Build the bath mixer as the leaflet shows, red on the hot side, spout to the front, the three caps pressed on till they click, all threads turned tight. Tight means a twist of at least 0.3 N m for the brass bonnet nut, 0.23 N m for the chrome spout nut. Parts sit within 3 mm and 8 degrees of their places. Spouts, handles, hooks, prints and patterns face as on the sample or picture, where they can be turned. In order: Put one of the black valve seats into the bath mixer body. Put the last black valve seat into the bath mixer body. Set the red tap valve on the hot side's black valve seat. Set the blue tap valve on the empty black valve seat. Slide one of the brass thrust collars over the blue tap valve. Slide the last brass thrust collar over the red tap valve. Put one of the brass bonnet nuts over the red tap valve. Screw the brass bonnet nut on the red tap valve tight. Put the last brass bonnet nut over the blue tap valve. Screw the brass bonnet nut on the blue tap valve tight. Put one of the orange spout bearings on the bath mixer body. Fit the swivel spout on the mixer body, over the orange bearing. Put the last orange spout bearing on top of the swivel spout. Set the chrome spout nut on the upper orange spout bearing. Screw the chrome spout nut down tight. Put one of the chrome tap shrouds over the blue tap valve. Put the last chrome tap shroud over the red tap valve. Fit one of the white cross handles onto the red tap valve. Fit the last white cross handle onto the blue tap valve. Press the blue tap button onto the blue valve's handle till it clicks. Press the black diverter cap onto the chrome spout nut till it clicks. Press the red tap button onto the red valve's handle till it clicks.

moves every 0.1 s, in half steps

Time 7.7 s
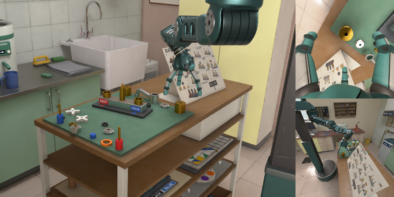C520 R539610593500600500412500547148t500416653i573542653m427542653e534537538

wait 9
R497498500
R480492503500492500500t500506500i495497500m505497500e490520490
R459486505500484503500t500512500i490494500m510494500e480518490
R432476505502476504500t500511500i490494500m510494500e464510491
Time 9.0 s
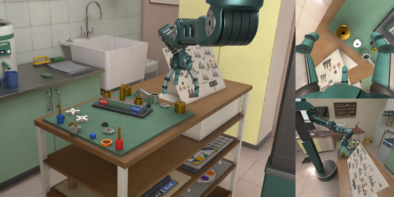C520 R535609594499600500409499542139t500422653i567539653m433539653e532540537

R411466507502468504500t500509500i491495500m509495500e454490489
R400462505504464505500t500506500i491495500m509495500e445494490
R398458501503462507500t500505500i491495500m509495500
R398456498503462507500t500505500i491495500m509495500
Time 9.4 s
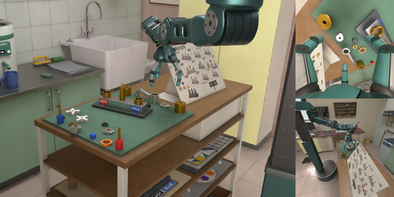C520 R515601595495600501402495518114t500433653i555532653m444532653e521538535

R399456494504464505500t500507500i491495500m509495500
R399456489505464504500t500508500i490494500m510494500
R400456482505462504500t500508500i490494500m510494500
R400454478504462505500t500508499i490494498m510494498
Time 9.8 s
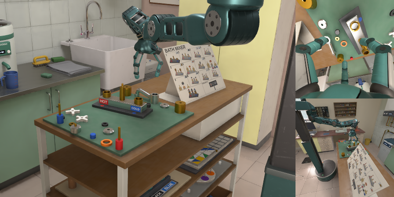C520 R493592593492600503401492491090t500442653i544525653m456525653e510536531

R402456471502462504500t500508500i496498500m504498500
R405456468503462502500t500508500i496498498m504498498
R406458462502462501500t500510498
R410458457502462501500t500504499i492495497m508495497
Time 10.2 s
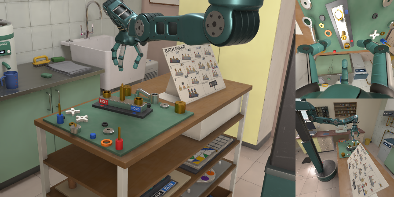C520 R473583586489599501407491464073t500452652i538522651m462522651e500534525

R414460455501462498500t500514498i481489493m519489493
R419464452501462498500t500503499i501500500m499500500
R421462448501462498500
R424464445500462497500
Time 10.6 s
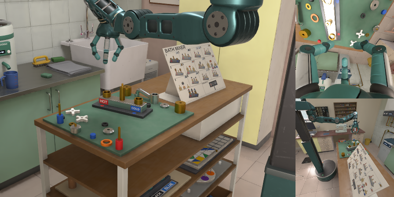C520 R456574576491600500421492439061t500459650i532519649m468519649e491531518

R426464442501462496500
R430464440501462496500
R433464439502462494500
R434462438502462494500
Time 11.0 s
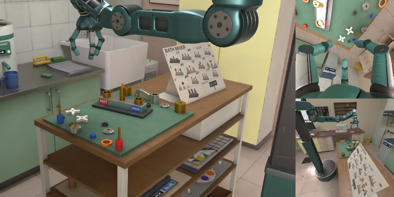C520 R441567563495600498441495420068t500458650i536521650m464521650e482527510

R438464436502462494500
R441462435502464497500
R448464438502468497500
R459470451502474497500
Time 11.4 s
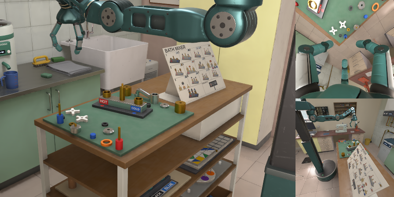C520 R429559550499600499463499407068t500458650i536521650m464521650e476523501

R475480467502482497500
R487492483
hold
R500500503499500502500
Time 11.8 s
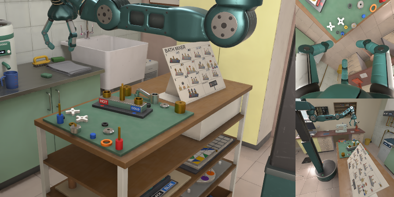C520 R425556545501600500471500404068t500458650i536521650m464521650e474521498

hold
hold
hold
hold
B500500496
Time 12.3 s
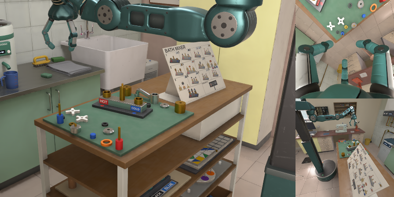C520 R425556545500600500471500404068t500458650i536521650m464521650e474522498

B500500490
R500500500 B500500481
B500500473
R502500501 B500500466
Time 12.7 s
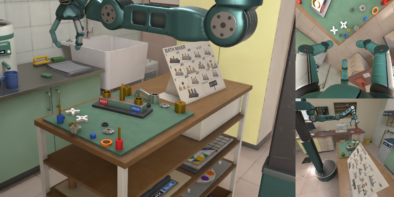C520 R431556554500600500465500406068t500458650i536521650m464521650e476522502

R503500502 B500500459
B500500452
B500500446
R502500501 B500500441
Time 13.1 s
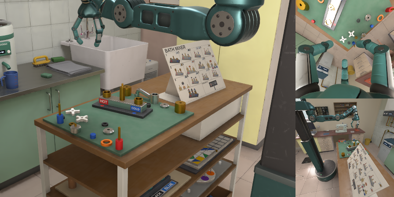C520 R448556572500600500452500412068t500458650i536521650m464521650e485522514

B500500435
R502498501 B500500430
B500500426
B500500422
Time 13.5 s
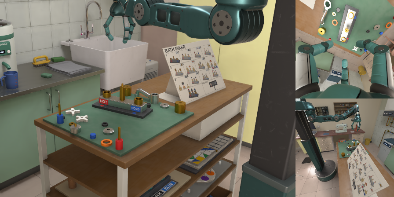C520 R477556594500600500435500424068t500458650i536521650m464521650e500522529

R502500500 B500500418
B500500416
B500500414
B500500413
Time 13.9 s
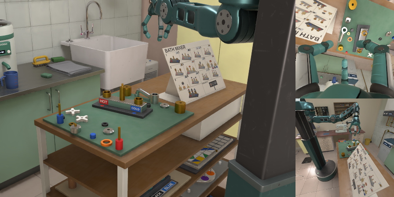C520 R516556611500600500418500442068t500458650i536521650m464521650e522522542

B500500412
B500500413
B500500414
B500500416
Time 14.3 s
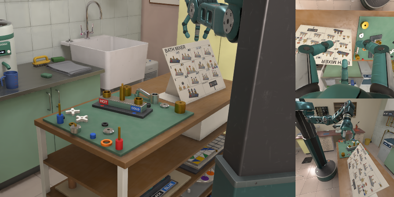C520 R559556618500600500407500464068t500458650i536521650m464521650e548522550

B500500418
B500500421
B500500425
B500500430
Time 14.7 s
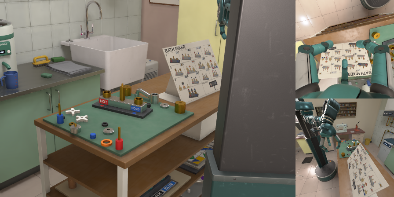C520 R598556615500600500401500487068t500458650i536521650m464521650e572522552

B500500435
B500500440
R498500501 B500500446
B500500452
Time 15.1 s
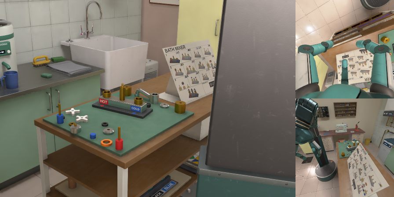C520 R627556607500600500400500504068t500458650i536521650m464521650e591522549

R497500500 B500500459
R497500500 B500500466
B500500474
R497498503 B500500481
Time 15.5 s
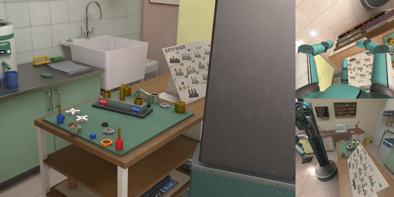C520 R641557601500600500401500513068t500458650i536521650m464521650e602522546

B500500489
R496500501 B502500495
B512500500
B526500501
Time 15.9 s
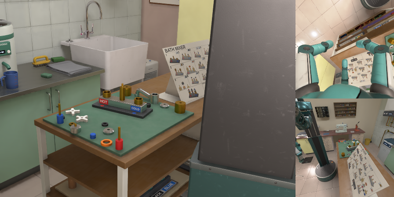C520 R643555602500600501401500514068t500458650i536521650m464521650e604522547

B535500501
B533500500
B520500500
hold
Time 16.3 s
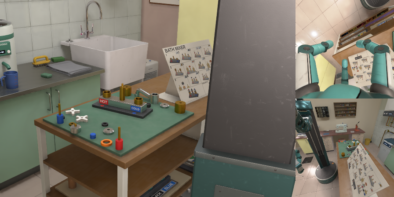C520 R648558617499600499401500514068t500458650i536521650m464521650e608522558

B500500500
B501500500
B502500500
B504500500
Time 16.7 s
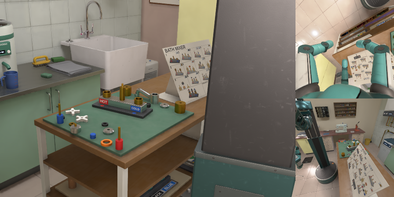C520 R647555613500600501401500514068t500458650i536521650m464521650e608522559

B506500500
B507500500
B507500500
B508500500
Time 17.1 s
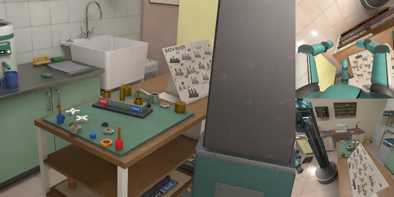C520 R649557617500600500401500514068t500458650i536521650m464521650e609522561

B509500500
B509500500
B510500500
B511500500
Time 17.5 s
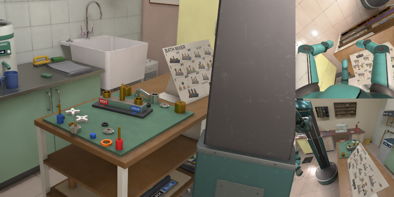C520 R650557621500600500401500514068t500458650i536521650m464521650e610522565

B511500500
B510500500
B511500500
B511500500
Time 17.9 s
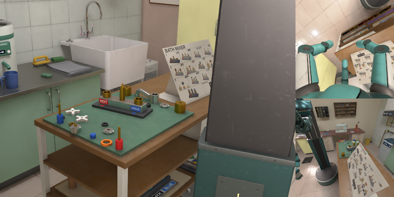C520 R651556625500600500401500514068t500458650i536521650m464521650e612522569

B511500500
B511500500
B511500500
B510500500
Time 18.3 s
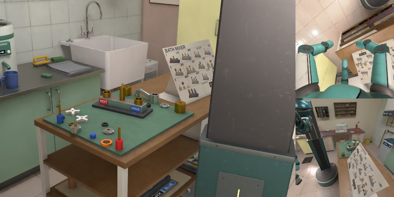C520 R653556629500600500401500514068t500458650i536521650m464521650e613522574

B509500500
B509500500
B509500500
B508500500
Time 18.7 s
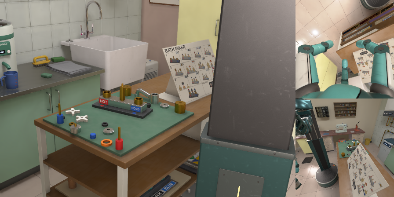C520 R654556633500600500401500514068t500458650i536521650m464521650e615522577

B507500500
B506500500
B505500500
B504500500
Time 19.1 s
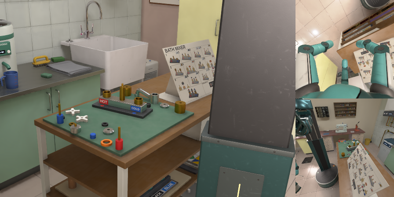C520 R655556635500600500401500514068t500458650i536521650m464521650e615522580

hold
B502500500
hold
hold
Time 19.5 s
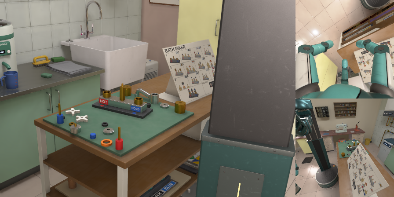C520 R655556636500600500401500514068t500458650i536521650m464521650e616522581

B501500500
hold
B503500500
B504500500
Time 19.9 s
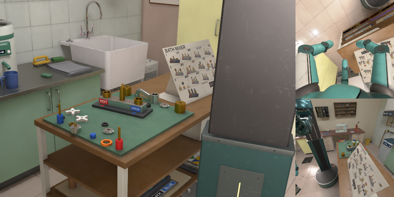C520 R655556636500600500401500514068t500458650i536521650m464521650e616522581

B504500500
B504500500
B505500500
B506500500
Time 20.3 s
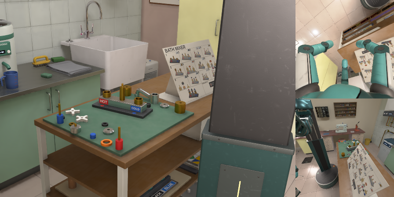C520 R656556638500600500401500514068t500458650i536521650m464521650e616522583

B505500500
B505500500
B505500500
B505500500
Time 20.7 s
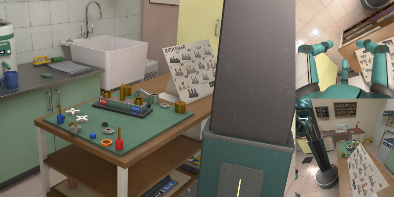C520 R657556641500600500401500514068t500458650i536521650m464521650e617522585

B504500500
B504500500
B503500500
B503500500
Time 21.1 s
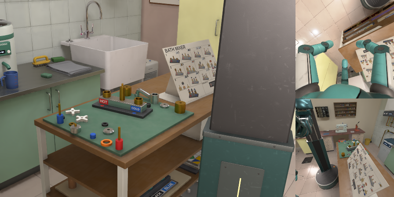C520 R657556642500600500401500514068t500458650i536521650m464521650e618522587

hold
hold
hold
B500500502
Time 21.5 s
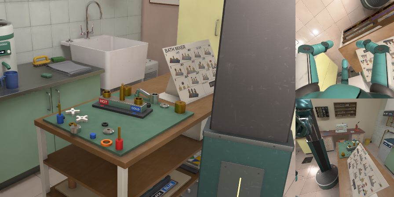C520 R657556642500600500401500514068t500458650i536521650m464521650e618522587

B500500504
B500500507
B500500509
B500500511
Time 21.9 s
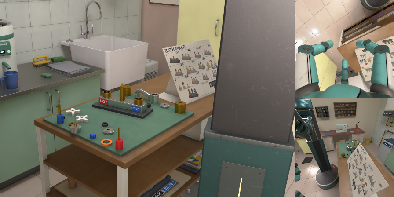C520 R654556644500600500401500512068t500458650i536521650m464521650e616522588

B500500512
B500500514
B500500515
B500500516
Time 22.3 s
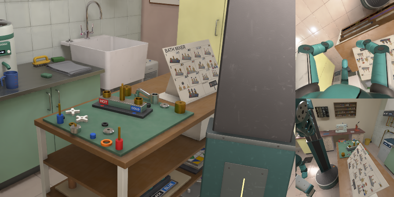C520 R648556647500600500400500508068t500458650i536521650m464521650e612522589

B500500517
B500500518
B500500518
B500500518
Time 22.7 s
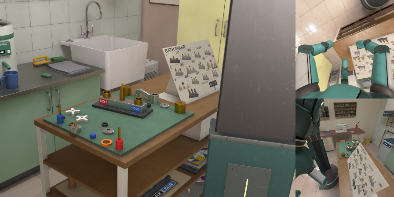C520 R639556650500600500400500503068t500458650i536521650m464521650e607522590

B500500517
B500500517
B500500516
B500500515
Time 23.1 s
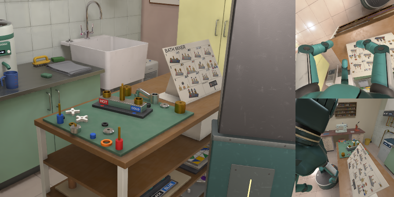C520 R631556653500600500400500498068t500458650i536521650m464521650e602522592

B500500513
B500500512
B500500511
B500500509
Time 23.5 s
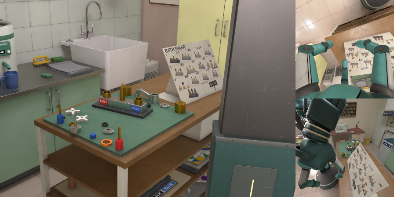C520 R626556654500600500400500495068t500458650i536521650m464521650e598522592

B500500507
B500500504
hold
B500500501
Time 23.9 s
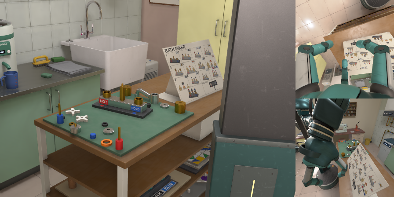C520 R624556655500600500400500494068t500458650i536521650m464521650e597522593

B500500502
B500500504
B500500507
B500500509
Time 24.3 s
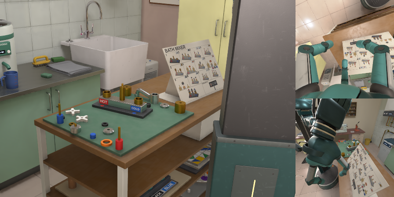C520 R622556655500600500400500492068t500458650i536521650m464521650e596522593

B500500511
B500500512
B500500514
B500500515
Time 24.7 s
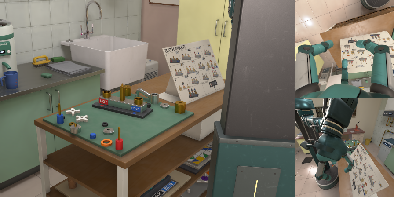C520 R615556657500600500401500488068t500458650i536521650m464521650e592522593

B500500516
B500500517
B500500518
B500500518
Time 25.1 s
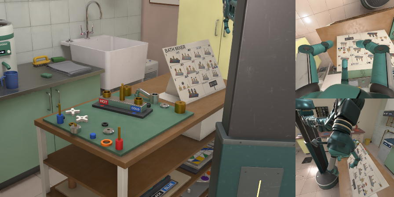C520 R607556658500600500401500483068t500458650i536521650m464521650e587522594

B500500517
B500500517
B500500517
B500500517
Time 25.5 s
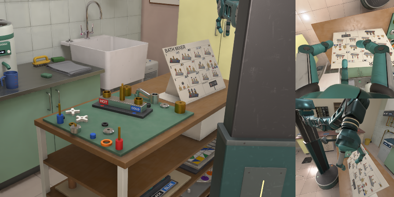C520 R598556659500600500402500479068t500458650i536521650m464521650e581522594

B500500516
B500500514
B500500512
B500500511
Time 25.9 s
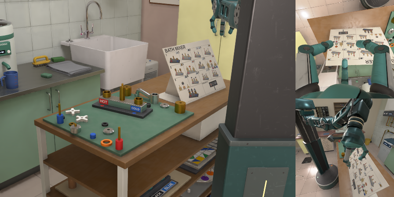C520 R591556660500600500403500475068t500458650i536521650m464521650e577522594

B500500510
B500500508
B500500505
B500500503
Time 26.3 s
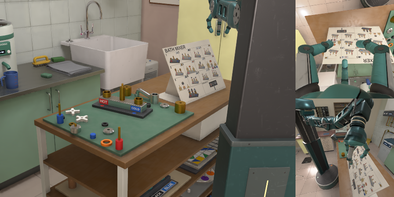C520 R588556660500600500404500473068t500458650i536521650m464521650e574522594

B500500502
B500500508
B500500519
B500500534
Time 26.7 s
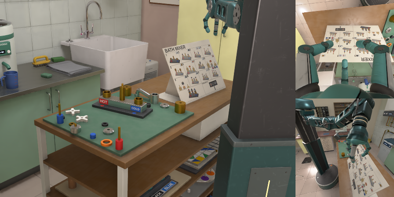C520 R582556660500600500405500469068t500458650i536521650m464521650e572522593

R496500499 B500500546
R494500500 B500500556
B500500564
R498498499 B500500571
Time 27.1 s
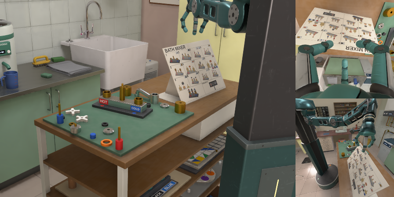C520 R552557658500600500411500454068t500458650i536521650m464521650e555522591

B500500576
B500500579
R498500500 B500500580
B500500579
